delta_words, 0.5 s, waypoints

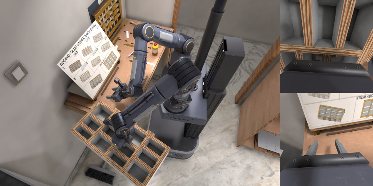R -196 958 654, -70 61 37, 46 -1 89, 58. L -87 905 320, 0 100 0, 59 0 80, 18. Base. Camera 1879, -1 83 56, 100 2 0

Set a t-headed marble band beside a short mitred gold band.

R right 47 up 27 away 102 tipnear 7 ccw 1 tipright 14 close 6 L up 7 away 1 tipleft 1 close 18 B500500500
